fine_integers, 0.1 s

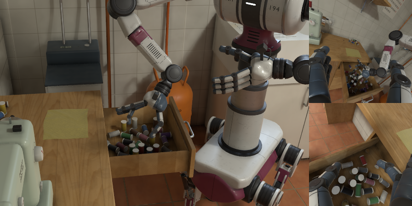R 469 -239 163, 73 -8 -68, 26 -88 39, 80, tips 0 -53 146, 23 103 129, 0 45 147, -23 98 133. L 471 51 496, 31 -94 -14, -86 -34 38, 126, tips 0 76 145, 23 -74 147, 0 -74 147, -23 -74 147. Camera 1453 472 984, -72 -48 -51, -57 82 3
46947,-23893,16291,25932,5898,11088,7970,0,-5275,14556,2303,10265,12919,0,4465,14679,-2303,9817,13304,47141,5076,49584,16691,-7676,10933,12610,0,7574,14486,2303,-7409,14653,0,-7409,14653,-2303,-7409,14653

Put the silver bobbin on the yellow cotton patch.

47383,-23844,15589,25959,4881,11837,7142,0,-4950,14556,2303,10195,12958,0,3967,14679,-2303,10245,12875,47152,5078,49580,16686,-7672,10935,12610,0,7574,14486,2303,-7409,14653,0,-7409,14653,-2303,-7409,14653
